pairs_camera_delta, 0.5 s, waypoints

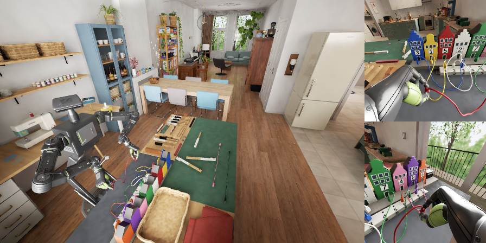R -504 464 1088, 54 74 40, 17 37 -91, 1, tips 14 35 124, 16 58 126, 7 45 63, -10 43 56, -22 42 51. L -419 330 1358, 8 100 1, -100 8 1, 1, tips 8 -35 124, 17 -56 126, 7 -45 63, -10 -43 56, -22 -42 51. Base. Camera 1077, -2 -86 -51

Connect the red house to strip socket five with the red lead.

R: position x=+83 y=+12 z=-4 rotation rx=+8.4 ry=+9.8 rz=-1.8 grip=-1 thumb thumb_x=+3 thumb_y=+16 thumb_z=-5 index index_x=+3 index_y=-16 index_z=-6 middle middle_x=+0 middle_y=+0 middle_z=+0 ring ring_x=+0 ring_y=+0 ring_z=+0 little little_x=+1 little_y=+0 little_z=+1 | L: position x=-2 y=+21 z=-7 rotation rx=-8.9 ry=-5.6 rz=+0.8 grip=-1 thumb thumb_x=+4 thumb_y=-13 thumb_z=-4 index index_x=+1 index_y=+13 index_z=-5 middle middle_x=+0 middle_y=+0 middle_z=+0 ring ring_x=+0 ring_y=+0 ring_z=+0 little little_x=+0 little_y=+0 little_z=+0 | base forward=+0 left=+0 turn_left=+0.0
